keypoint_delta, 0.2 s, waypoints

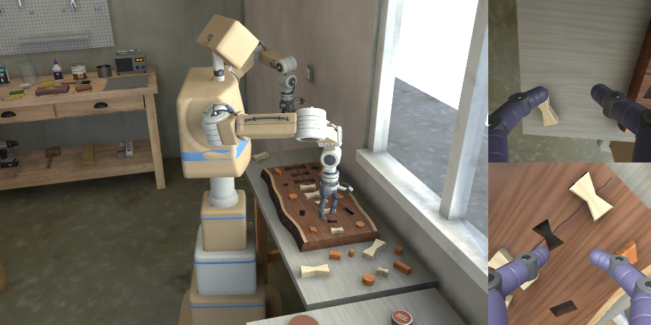R 271 912 1379, 0 100 0, -66 1 -76, 37, tips 0 -27 146, 0 27 147. L 175 830 2005, 0 100 0, 34 0 -94, 40, tips 0 29 146, 0 -28 147. Base. Camera 996, -2 45 89, 100 4 0

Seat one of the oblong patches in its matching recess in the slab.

R501500448495501508503500491t500501500i500500500 L500500500502500495499500504t500500500i500500500 B500500500
